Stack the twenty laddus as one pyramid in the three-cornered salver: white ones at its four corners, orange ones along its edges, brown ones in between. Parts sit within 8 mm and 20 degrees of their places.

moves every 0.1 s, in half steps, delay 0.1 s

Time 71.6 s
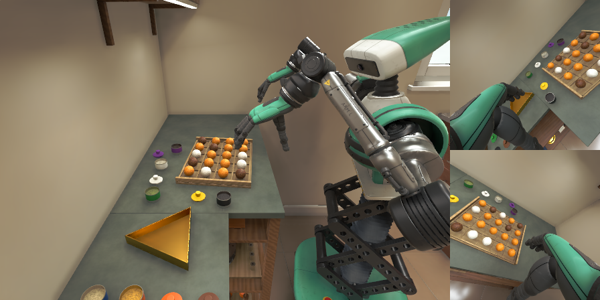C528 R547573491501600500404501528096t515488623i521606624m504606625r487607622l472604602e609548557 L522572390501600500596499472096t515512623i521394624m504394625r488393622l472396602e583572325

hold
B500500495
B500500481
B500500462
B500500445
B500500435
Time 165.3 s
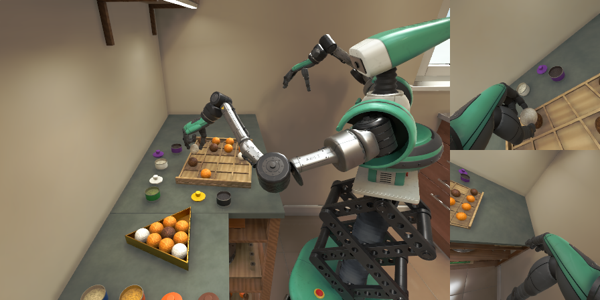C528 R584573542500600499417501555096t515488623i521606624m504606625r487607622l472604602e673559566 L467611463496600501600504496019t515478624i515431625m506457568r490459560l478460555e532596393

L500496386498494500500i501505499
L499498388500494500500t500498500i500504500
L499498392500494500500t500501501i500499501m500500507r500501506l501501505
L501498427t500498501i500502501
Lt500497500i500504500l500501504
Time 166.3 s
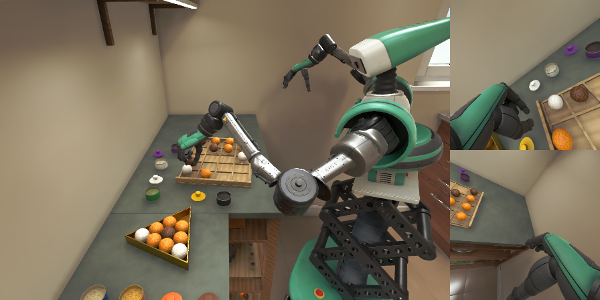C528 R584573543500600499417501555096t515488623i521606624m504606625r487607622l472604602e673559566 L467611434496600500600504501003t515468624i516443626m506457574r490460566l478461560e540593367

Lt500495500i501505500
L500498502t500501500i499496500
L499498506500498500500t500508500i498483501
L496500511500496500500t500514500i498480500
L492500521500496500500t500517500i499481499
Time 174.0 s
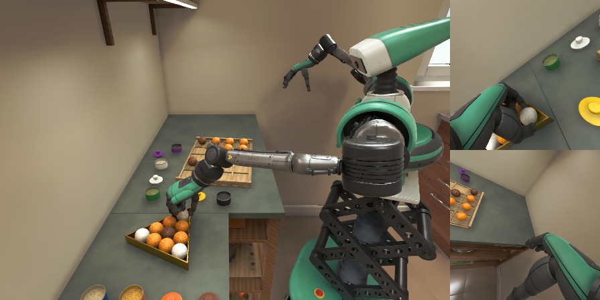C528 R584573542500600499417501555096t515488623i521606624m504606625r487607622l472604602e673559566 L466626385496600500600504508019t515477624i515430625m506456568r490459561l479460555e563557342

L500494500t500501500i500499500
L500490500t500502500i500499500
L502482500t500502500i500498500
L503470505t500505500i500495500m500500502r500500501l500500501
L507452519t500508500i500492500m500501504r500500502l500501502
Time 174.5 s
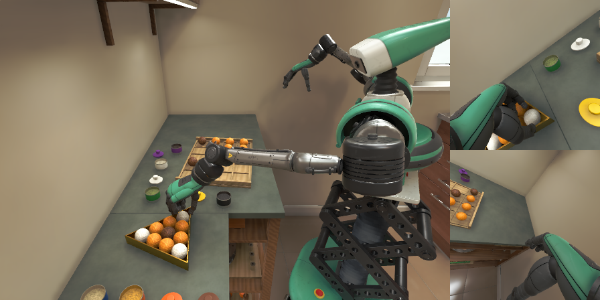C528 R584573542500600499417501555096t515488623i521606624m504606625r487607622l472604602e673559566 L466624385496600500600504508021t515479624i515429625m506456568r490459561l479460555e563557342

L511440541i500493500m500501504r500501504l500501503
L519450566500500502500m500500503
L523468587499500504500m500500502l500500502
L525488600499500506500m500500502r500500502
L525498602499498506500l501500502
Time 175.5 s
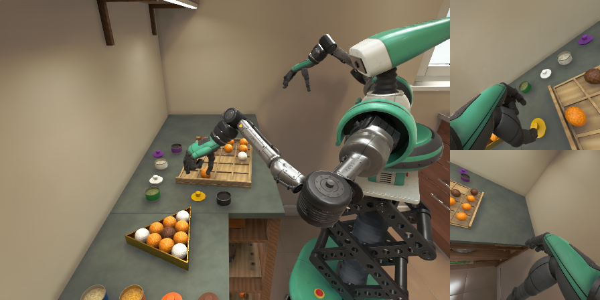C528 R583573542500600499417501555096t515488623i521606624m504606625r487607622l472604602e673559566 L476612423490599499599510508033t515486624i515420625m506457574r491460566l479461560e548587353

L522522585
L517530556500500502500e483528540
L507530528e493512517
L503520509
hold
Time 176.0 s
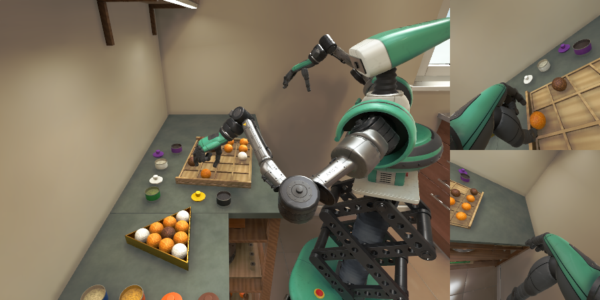C528 R584573543500600499417501555096t515488623i521606624m504606625r487607622l472604602e673559566 L480617441486599498599514508033t515486624i515420625m506457574r491460566l479461560e542598366

hold
hold
hold
L500524500t500495500i500505500
L500544500
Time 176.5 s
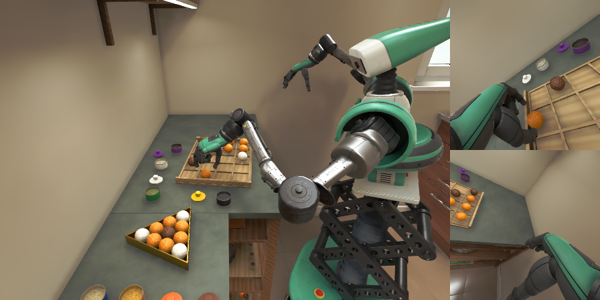C528 R584573542500600499417501555096t515488623i521606624m504606625r487607622l472604602e673559566 L480618441486599499599514508033t515486624i515420625m506457574r491460566l479461560e542598367

L500544500t500495500i500505500
L500524500t500496500i500505500
Lt500496500i500505500
Lt500496500i500505500
Lt500499500i500502500
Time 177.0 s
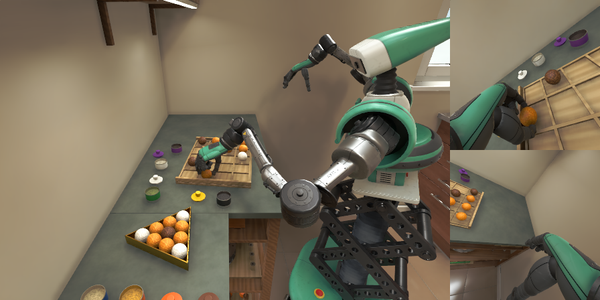C528 R584573542500600499417501555096t515488623i521606624m504606625r487607622l472604602e673559566 L481626441487599499599513508023t515480625i515428626m506457574r491460566l479461560e543600366

Lt500496499i500504499m500500498r499500498l500500498
Lm500500497r500500497
Lt500495499i500506499m500500497r500500497l500500497
Lm500500497r500500497
Lm500500497r500499498l500499498
hold
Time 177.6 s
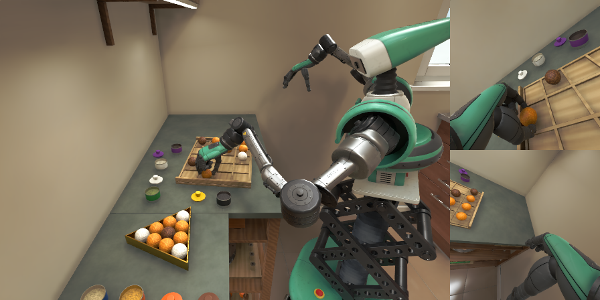C528 R584573542500600499417501555096t515488623i521606624m504606625r487607622l472604602e673559566 L481626441487599499599513508021t515479624i515430625m506457570r490460562l479461557e543600366

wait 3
L500492500
L500482500
L500468500
L502460500
L502456500
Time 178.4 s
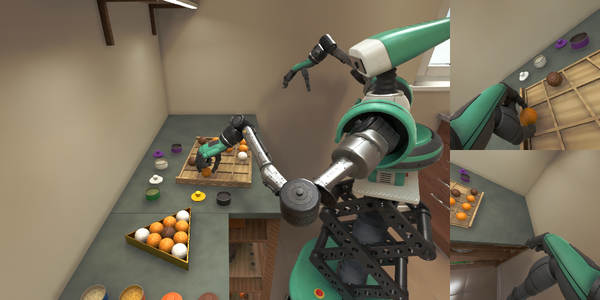C528 R584573542500600499417501555096t515488623i521606624m504606625r487607622l472604602e673559566 L480623441487599499599514508020t515479624i515430625m506457568r490459562l479460556e543599366

L500456498
L498460498
L497464491
L489462472499500504500
L479460446499500506500
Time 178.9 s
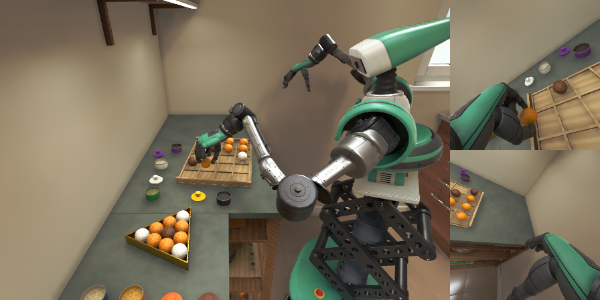C528 R584573542500600499417501555096t515488623i521606624m504606625r487607622l472604602e673559566 L480613441487599499599513508020t515478624i515431625m506457568r490459562l479460556e541597368

L468470419499500508500
L460482402501500508500e543434418
L458492395501500508500e554410412
L458494395498500510500
L457494399498500510500
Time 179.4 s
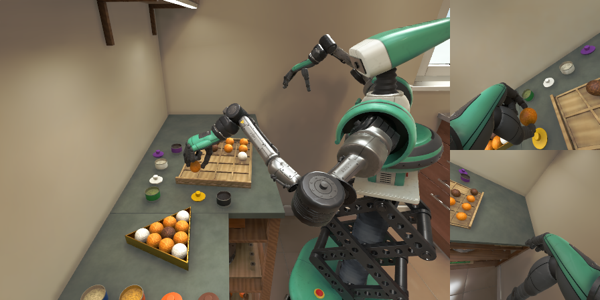C528 R583573542500600499417501555096t515488623i521606624m504606625r487607622l472604602e673559566 L472607421481598499598519508020t515478624i515431625m506457568r490459562l479460556e549584352

L459496399498502510500
L457496399500502510500
L458496395500500510500
L456498393500500510500t500495499r499499499l500500499
L456498393498500510500
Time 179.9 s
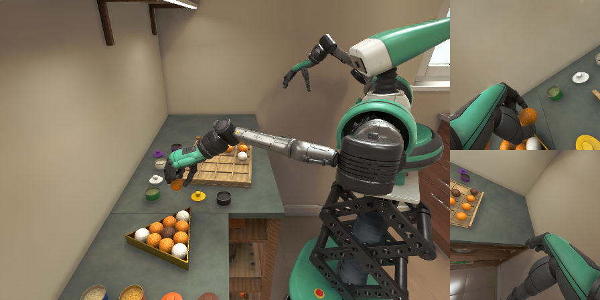C528 R584573543500600499417501555096t515488623i521606624m504606625r487607622l472604602e673559566 L461607395473596498596527508020t515478624i515431625m506457568r490459562l479460556e562556342

L457500399499500508500
L463504408499498508500
L473510432
L483514456499500504500
L491510480
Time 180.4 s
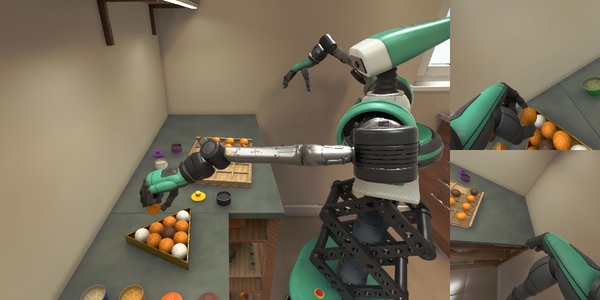C528 R584573542500600499417501555096t515488623i521606624m504606625r487607622l472604602e673559566 L451608371467594497594533508019t515477624i515431625m506457568r490458561l478460555e566551341

L497504491500500502500
L500498500
hold
hold
L498516502
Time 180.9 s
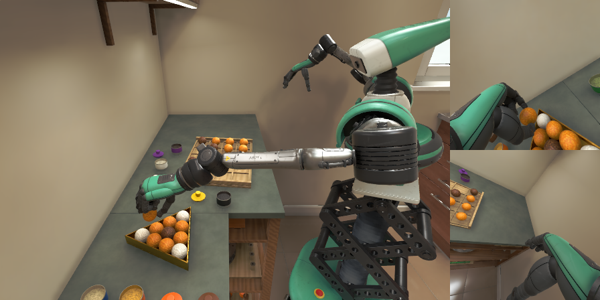C528 R584573542500600499417501555096t515488623i521606624m504606625r487607622l472604602e673559566 L450609369466594497594534508019t515477624i515431625m506457568r490458561l478460555e566551341

L496532501
L494546501
L492544499
L492534501
L496520499
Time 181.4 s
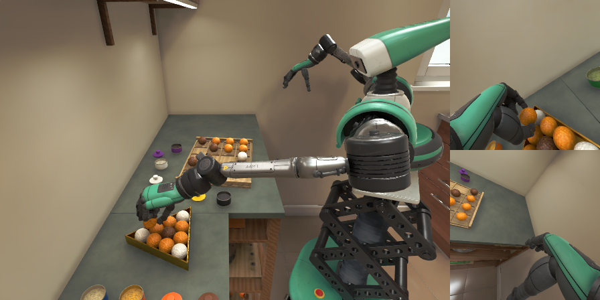C528 R584573542500600499417501555096t515488623i521606624m504606625r487607622l472604602e673559566 L449617369466594497594534508019t515477624i515431625m506457568r490458561l478460555e564556341

hold
L500502500
hold
hold
hold
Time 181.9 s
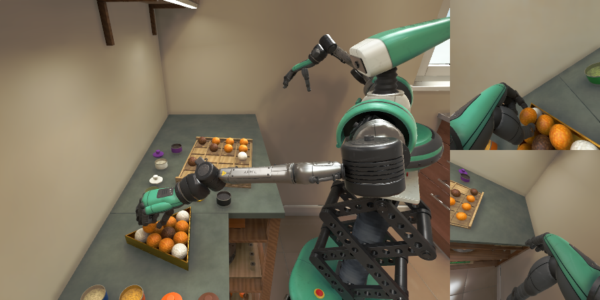C528 R584573542500600499417501555096t515488623i521606624m504606625r487607622l472604602e673559566 L448620369466594497594534508019t515477624i515431625m506457568r490458561l478460555e563558341

Lt500498500i501502500
L500496498t500501500i500501500
L500494498i500499500
L500490500t500502500i500498500
L502480502t500502500i500497500
L503464505t500506500i500493500m500500502r500500502l500500501
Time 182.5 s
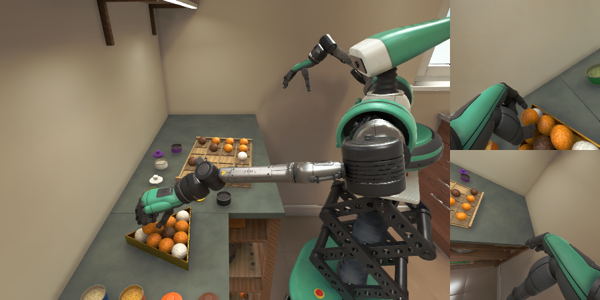C528 R584573542500600499417501555096t515488623i521606624m504606625r487607622l472604602e673559566 L448619369466594497594534508021t515479624i515430625m506457568r490458561l478460555e563557341

L505448527t500507500i500491500m500500504l501501502
L511440555500500498500m500500504r500500502l501501503
L516452584501502496500m500500503r500500502
L518472603501502494500m500500502r500500502l500500502
L521490613501502492500l500500502
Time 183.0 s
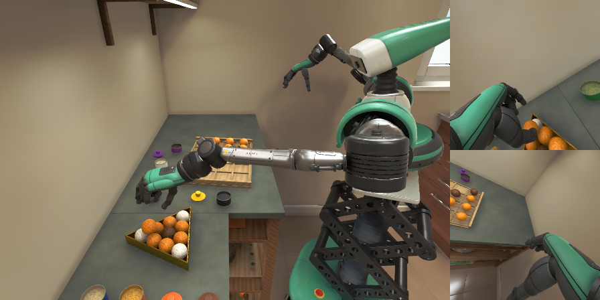C528 R584573542500600499417501555096t515488623i521606624m504606625r487607622l472604602e673559566 L450607378467594497594533507033t515486624i515420625m506457573r490459563l479461558e563556342

L521498613501500492500r500501501
L519502609499500492500r500501501
L520504607501500492500
L519502609501502492500r500500501
L519502613501502492500r500500501
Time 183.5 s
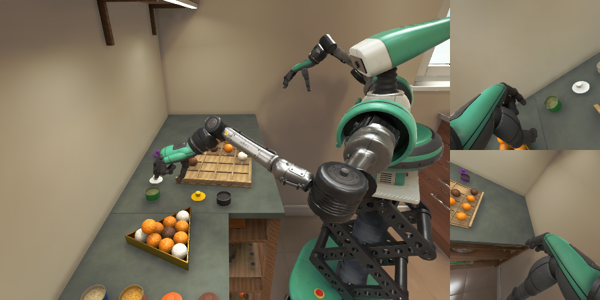C528 R584573542500600499417501555096t515488623i521606624m504606625r487607622l472604602e673559566 L455606406473596498596527507033t515486624i515420625m506457574r490460565l478461560e552579348

L520502615499502492500
L520502615499502492500
L521500613499502492500
L519502613501502492500e461520593
L519508613501502492500e468514590
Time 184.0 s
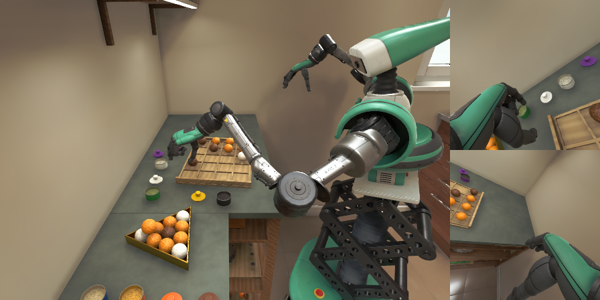C528 R584573542500600499417501555096t515488623i521606624m504606625r487607622l472604602e673559566 L460606435479598499598521505033t515486624i515420625m506457574r490460566l478461560e539596371

L519518611501502492500e474512589
L517534600501502494500
L514548584501502494500
L509552552
L506544523500500498500
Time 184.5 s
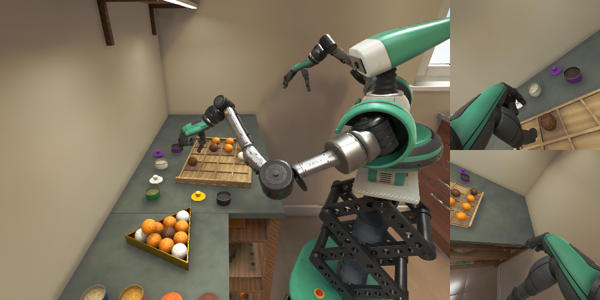C528 R584573543500600499417501555096t515488623i521606624m504606625r487607622l472604602e673559566 L465612461485599499599515503033t515486624i515420625m506457574r490460566l479461560e533600391

L501526504
L500508500
hold
hold
L500524498t500495500i500505500
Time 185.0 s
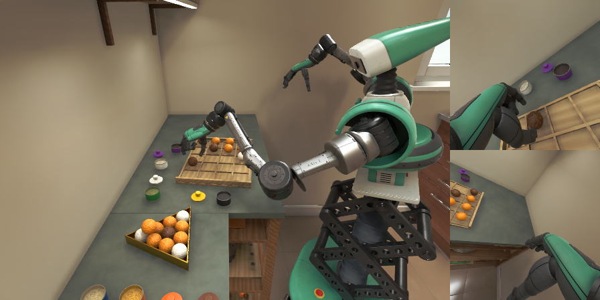C528 R584573542500600499417501555096t515488623i521606624m504606625r487607622l472604602e673559566 L465618464486599499599514503033t515486624i515420625m506457574r490460566l479461560e534603393

L498544498
L498544498i500505500
L498524500t500496500i500505500
Li500505500
Lt500497500i500505500
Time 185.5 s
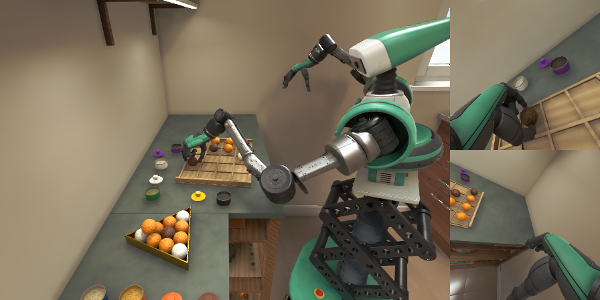C528 R584573542500600499417501555096t515488623i521606624m504606625r487607622l472604602e673559566 L465625464486599500599514503024t515481624i515427626m506457574r490460566l479461560e535605392

Lt500497500i500501500
Li500504499r500500499l500500499
Lm500500497r500500497l500500498
Lt500496499i500506499l501500497
Lm500500497r500500497
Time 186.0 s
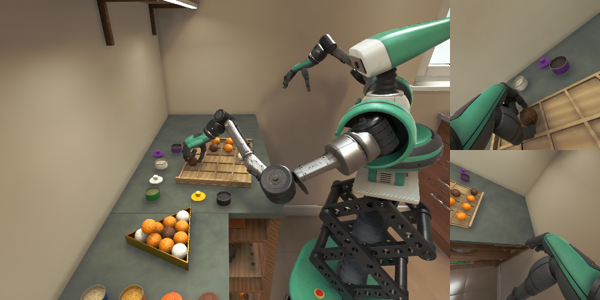C528 R584573542500600499417501555096t515488623i521606624m504606625r487607622l472604602e673559566 L465625464486599500599514503022t515480624i515429625m506457572r490460564l478461558e536605392

Lm500500497r500499497l501499498
Li500504500l500499498
hold
hold
Lt501495500i501505499
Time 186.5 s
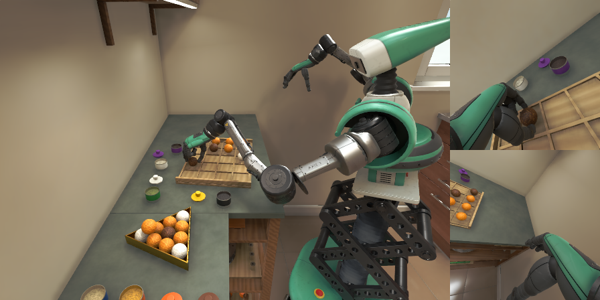C528 R584573542500600499417501555096t515488623i521606624m504606625r487607622l472604602e673559566 L465625464486599500599514503021t515479624i515430626m506457569r490459561l479460555e536605392

L502490500
L502480500
L500468500
L500462500
L500456500
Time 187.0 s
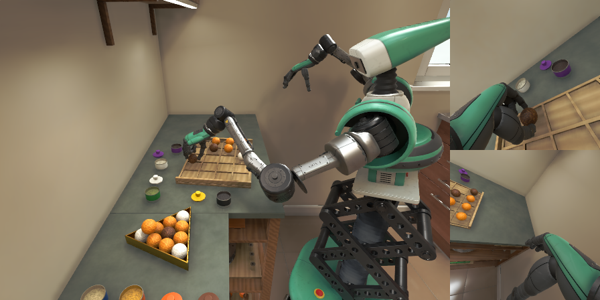C528 R584573542500600499417501555096t515488623i521606624m504606625r487607622l472604602e673559566 L465621464486599499599514503020t515479624i515431626m506457569r490459561l479460555e535604393

L502454500
L501460496
L500464490t499495499e493482495
L500466467500500502500e497482473
L498464443499498504500
